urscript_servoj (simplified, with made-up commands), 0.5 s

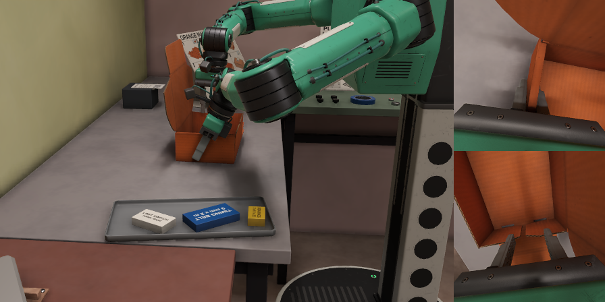R joints 79 38 -93 117 76 -85 -4, 488 -123 85, 4 1 -100, 99 -13 4, 51. L joints 70 37 -97 119 40 -77 83, 524 107 22, 44 -5 -90, -11 -99 0, 10. Torso joints 647. Base. Camera 459 1380 465, -1 -95 -32, -100 1 1
right: servoj([1.3842, 0.6705, -1.6181, 2.0373, 1.3273, -1.4769, -0.0625])
right: rq_move(137)
left: servoj([1.2231, 0.6530, -1.6959, 2.0754, 0.7055, -1.3443, 1.4513])
left: rq_move(232)
set_torso([0.647])
set_base([0.000, 0.000, 0.0000])

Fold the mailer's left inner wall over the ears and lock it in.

right: servoj([1.3956, 0.6707, -1.6078, 2.0371, 1.3477, -1.4887, -0.0660])
right: rq_move(136)
left: servoj([1.1857, 0.6487, -1.7253, 2.0521, 0.6134, -1.3086, 1.4773])
left: rq_move(255)
set_torso([0.644])
set_base([0.000, 0.000, -0.0005])
